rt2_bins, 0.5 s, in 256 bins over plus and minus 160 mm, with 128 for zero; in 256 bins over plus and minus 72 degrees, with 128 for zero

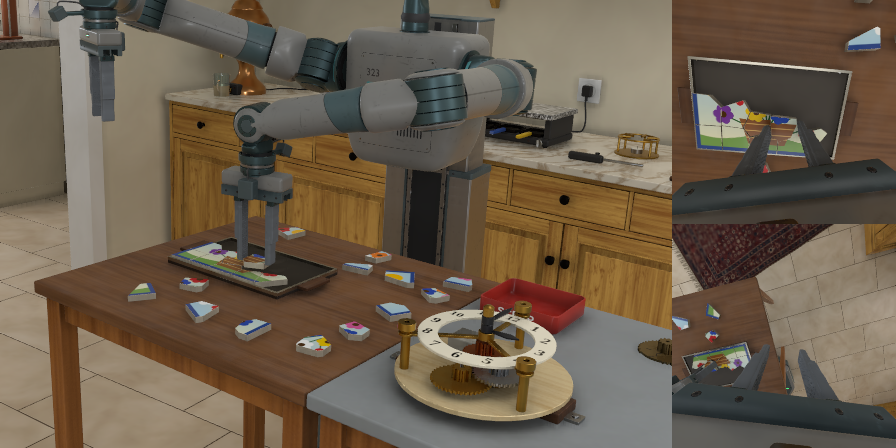R 618 -401 283, 0 0 -100, -46 -89 0, 53. L 571 -51 43, 0 0 -100, -13 99 0, 49. Base. Camera 1874 923 607, -82 -50 -29, -53 85 4

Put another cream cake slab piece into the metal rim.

0 128 128 128 128 128 128 149 127 129 124 128 128 127 167 128 128 128
